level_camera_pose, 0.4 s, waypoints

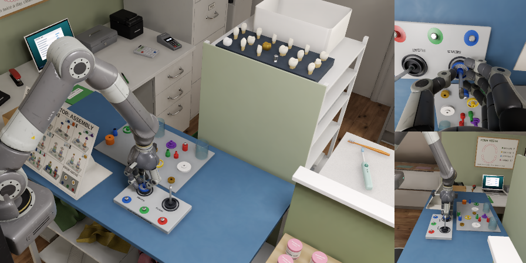R -148 1207 1171, -3 100 1, -83 -2 56, 21, tips 0 -21 175, 30 16 177, 0 24 179, -30 16 177. Base. Camera 1274, 3 63 78, 100 -4 0
R463802543497600501417498556021t500500500i500500500m500500500r500500500 B500500500

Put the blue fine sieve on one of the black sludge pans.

R463801543498600501417498556020t500496500i500508501m500501499r500508501
